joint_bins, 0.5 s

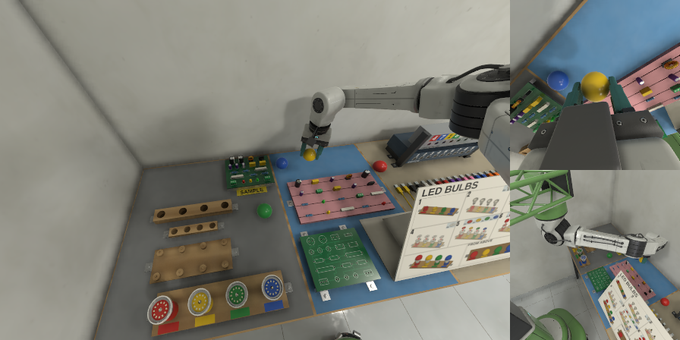R joints 65 86 -118 62 -80 64 -133, 815 -318 94, 0 0 -100, -78 -62 0, 50. Torso joints 539. Base. Camera 506 152 616, 53 -35 -77, -55 -83 0

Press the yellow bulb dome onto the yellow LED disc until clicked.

132 152 127 216 110 121 189 109 128 128 128 128
